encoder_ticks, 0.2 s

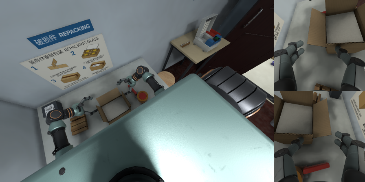R joints 1 9 94 55 -83 -7, 462 -121 187, 17 71 -68, 97 0 24, 85, tips 0 -52 146, 12 50 147, -12 50 147. L joints 1 10 93 57 -83 -8, 462 129 187, 16 -72 -67, -97 1 -25, 85, tips 0 52 145, 12 -50 146, -12 -50 146. Torso joints 880. Base. Camera 105 -34 860, 37 -24 -90, -54 -84 0
2054,2148,3114,2671,1108,1971,85,0,-52,146,12,50,147,-12,50,147,2058,2164,3104,2692,1108,1961,85,0,52,145,12,-50,146,-12,-50,146,880,0,0,2048

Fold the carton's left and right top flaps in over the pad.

2070,2085,3093,2611,1108,1966,85,0,-51,146,12,50,147,-12,51,147,2074,2101,3086,2632,1107,1958,85,0,52,145,12,-51,146,-12,-51,146,880,0,0,2048
